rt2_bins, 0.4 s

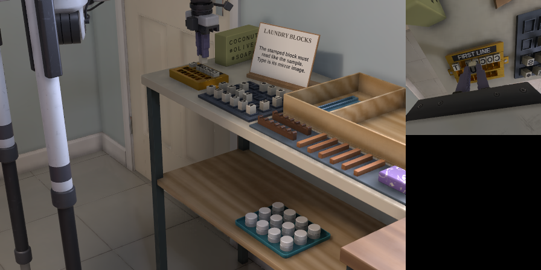R 725 61 80, 0 -1 -100, -8 -100 1, 15. Base. Camera -502 -1459 690, 57 71 -41, 77 -63 -2

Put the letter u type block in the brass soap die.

0 128 145 123 128 128 128 255 128 128 128
